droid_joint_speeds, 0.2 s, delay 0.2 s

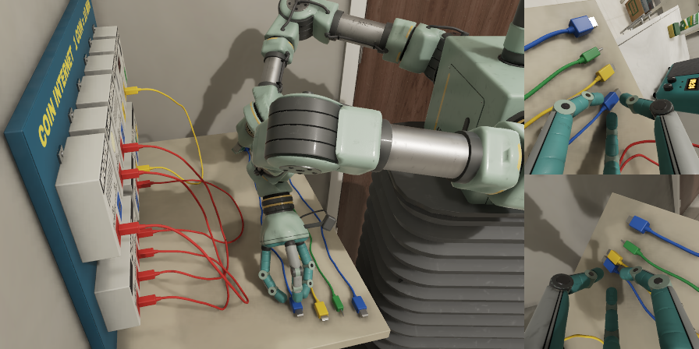R joints 103 25 -129 107 113 -119 17, 505 -297 896, 18 -69 -71, -18 68 -71, 28, tips 0 -22 147, 19 11 147, -19 11 146. L joints 104 6 -134 102 142 -110 44, 401 196 874, -19 68 -71, -18 68 71, 28, tips 0 22 147, 19 -11 147, -19 -11 147. Torso joints 340. Base. Camera 450 703 1504, 1 -81 -58, -100 -2 0

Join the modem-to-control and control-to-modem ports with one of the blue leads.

[0.00, 0.00, 0.00, 0.00, 0.00, 0.00, 0.00, 0.80, 0.000, 0.000, 0.000, 0.000, 0.000, 0.000, 0.000, 0.000, 0.000, -0.05, 0.01, 0.01, -0.02, -0.04, -0.01, 0.01, 0.88, 0.000, -0.017, 0.000, -0.013, 0.006, 0.000, 0.013, 0.006, 0.000, 0.000, 0.000, 0.000, 0.00]
